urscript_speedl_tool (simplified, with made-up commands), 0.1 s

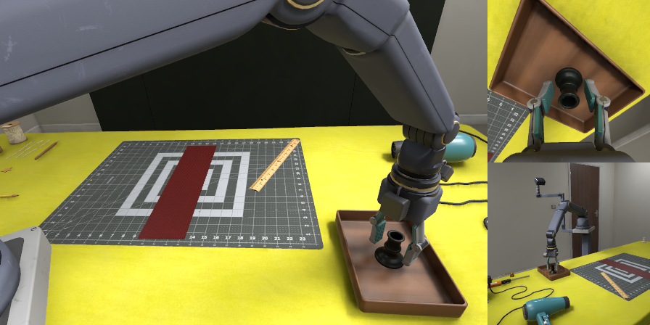R 242 391 345, 0 100 0, 56 0 -83, 50. Camera 1192, -3 51 86, 100 6 0

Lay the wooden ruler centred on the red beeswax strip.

speedl(in_tool([0.002, -0.011, -0.140, 0.00, 0.00, 0.00]), a=5)
rq_move(122)
